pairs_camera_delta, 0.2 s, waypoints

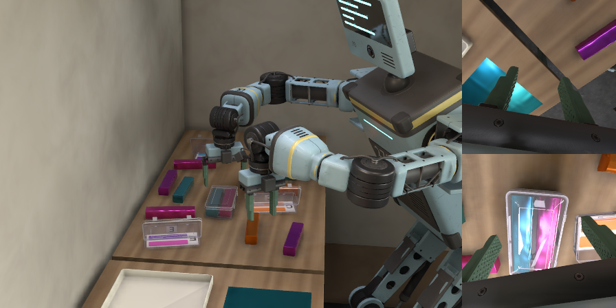R -20 84 2164, 1 93 37, 98 -8 17, 108. L 80 152 1769, 1 93 36, 90 -17 40, 55. Base. Camera 950, 0 -93 -37

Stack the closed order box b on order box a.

R: position x=-3 y=+4 z=-8 rotation rx=+0.0 ry=+5.6 rz=+2.2 | L: position x=+0 y=+0 z=+0
